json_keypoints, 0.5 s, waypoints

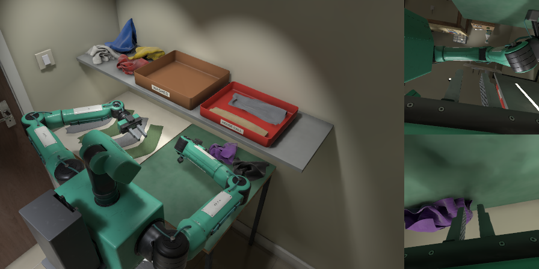R 715 89 820, 76 -7 -65, 9 100 0, 20. L 441 263 1001, -17 -96 -21, 98 -18 -1, 29. Base. Camera -263 -590 1960, 61 44 -66, 60 -80 3
{"right": {"points": [623.8, 97.4, 897.6, 712.9, 69.1, 819.7, 716.6, 108.6, 819.7]}, "left": {"points": [462.1, 378.7, 1025.8, 465.2, 258.9, 1000.6, 417.0, 267.5, 1000.9]}, "base": [0.0, 0.0, 0.000]}

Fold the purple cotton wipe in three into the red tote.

{"right": {"points": [649.2, 99.4, 870.6, 743.2, 70.4, 799.0, 746.9, 109.9, 798.8]}, "left": {"points": [462.0, 378.8, 1025.7, 465.2, 259.0, 1000.5, 417.0, 267.7, 1000.9]}, "base": [-0.1, 0.0, 0.000]}
